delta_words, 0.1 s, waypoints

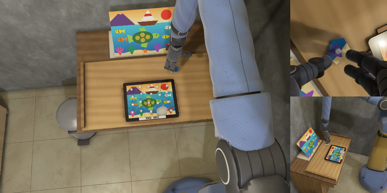R 148 1279 673, -1 100 -1, -42 -1 -91, 23, tips 0 -23 176, 15 22 178, -15 22 178. Base. Camera 1348, 0 94 35, 100 0 0

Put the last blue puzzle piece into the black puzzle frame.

R down 4 away 3 tipaway 0 close 1t500500500i500501500m500499500 B500500500
